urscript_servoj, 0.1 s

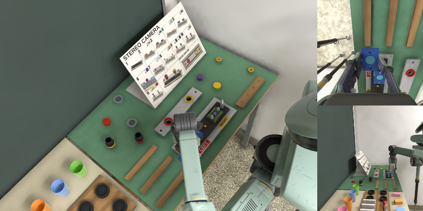R joints -79 106 64 136 61 96 44, 518 31 927, 0 0 -100, 96 -28 0, 43. Torso joints 589. Base. Camera 323 447 2007, 30 -45 -84, -91 -40 -11
servoj([-1.3771, 1.8483, 1.1209, 2.3672, 1.0570, 1.6710, 0.7710])
rq_move(163)
set_torso([0.589])
set_base([0.000, 0.000, 0.0000])

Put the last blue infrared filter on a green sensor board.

servoj([-1.2445, 1.9091, 1.1030, 2.3726, 1.0050, 1.6282, 0.6310])
rq_move(182)
set_base([0.000, 0.000, 0.0001])
